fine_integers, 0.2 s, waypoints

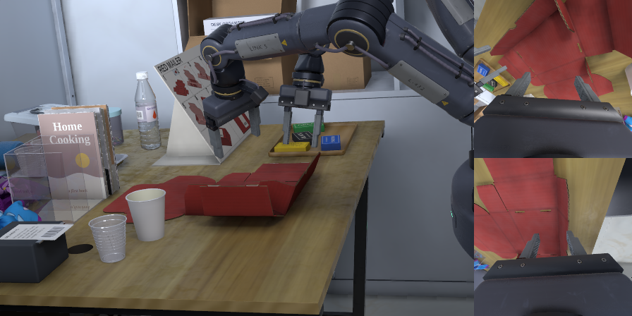R 505 -92 853, 14 25 -96, -99 5 -14, 55. L 606 70 900, 6 -36 -93, 62 75 -25, 90. Base. Camera 160 1603 1296, 27 -93 -26, -96 -25 -10
50498,-9189,85306,-19923,20515,1143,5457,60551,7035,89999,9422,27637,-4874,9000,0,0,0

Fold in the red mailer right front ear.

46141,-12141,85547,-20427,21034,-428,5457,61314,5156,89480,11300,26350,-5185,9000,0,-12,-6
